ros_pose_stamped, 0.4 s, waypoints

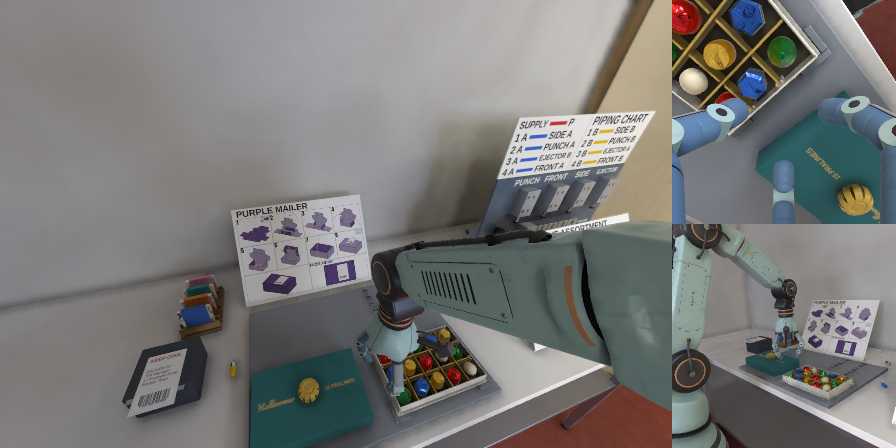R 340 108 965, 0 -1 -100, -56 83 -1, 59, tips 0 -38 146, 32 18 146, -33 18 147. Base. Camera 68 210 1460, 86 0 -51, 0 -100 0
pose: {position: {x: 0.3399, y: 0.1080, z: 0.9652}, orientation: {x: 0.293, y: -0.956, z: 0.005, w: 0.003}}
gripper: {position: 0.0588}
thumb: {thumb_x: 0.0000, thumb_y: -0.0376, thumb_z: 0.1465}
index: {index_x: 0.0321, index_y: 0.0184, index_z: 0.1464}
middle: {middle_x: -0.0327, middle_y: 0.0185, middle_z: 0.1467}
base: {forward: 0.0000, left: 0.0000, turn_left: 0.000}

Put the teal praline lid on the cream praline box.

pose: {position: {x: 0.3154, y: 0.2647, z: 0.9549}, orientation: {x: 0.439, y: -0.899, z: 0.002, w: 0.002}}
gripper: {position: 0.0594}
thumb: {thumb_x: 0.0000, thumb_y: -0.0378, thumb_z: 0.1463}
index: {index_x: 0.0323, index_y: 0.0190, index_z: 0.1461}
middle: {middle_x: -0.0329, middle_y: 0.0187, middle_z: 0.1464}
base: {forward: 0.0001, left: 0.0000, turn_left: 0.000}
